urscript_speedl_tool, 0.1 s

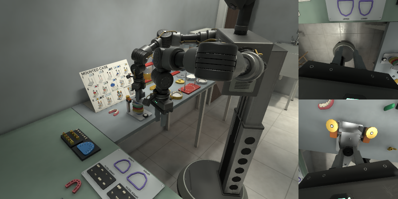R -70 622 1109, 0 100 0, 38 0 93, 29. L 49 504 685, 0 100 0, -52 0 86, 32. Base. Camera 755, 0 50 87, 100 0 0

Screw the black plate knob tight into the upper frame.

speedl(in_tool([0.000, 0.000, 0.000, -0.01, 0.01, 2.04]), a=5) # right
rq_move(254) # right
speedl(in_tool([0.000, 0.000, 0.000, 0.00, 0.00, 0.00]), a=5) # left
rq_move(180) # left
set_base([0.000, 0.000, 0.00])
